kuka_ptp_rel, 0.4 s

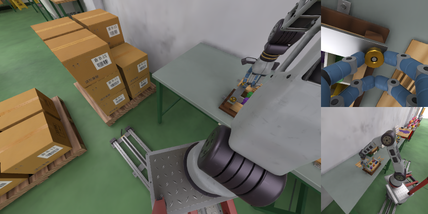R joints 47 26 112 -10 40 -3, 614 -394 97, -7 -9 -99, 80 -59 0, 21, tips 18 -18 146, 18 19 146, -18 6 142, -18 -5 142. Torso joints 381. Base. Camera 292 175 519, 54 -12 -83, -21 -98 0

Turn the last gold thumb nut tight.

PTP_REL {A1 0.38, A2 1.09, A3 -1.95, A4 3.33, A5 6.15, A6 46.35}
GRIP(6.4)
